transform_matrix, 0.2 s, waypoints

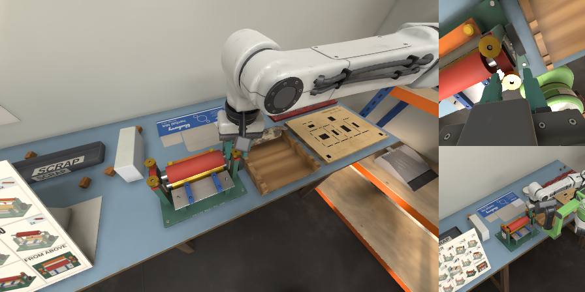R 714 17 160, 0 0 -100, -34 -94 0, 34. Base. Head -25 50. Camera 512 162 474, 58 -27 -76, -43 -91 0
matrix: 0.940 -0.342 0.004 0.714 -0.342 -0.940 0.002 0.017 0.003 -0.004 -1.000 0.160; gripper: 0.034
base: 0.000 0.000 0.000
head: -0.439 0.870

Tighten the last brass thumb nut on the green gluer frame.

matrix: 0.990 0.139 0.003 0.714 0.139 -0.990 0.004 0.017 0.003 -0.004 -1.000 0.161
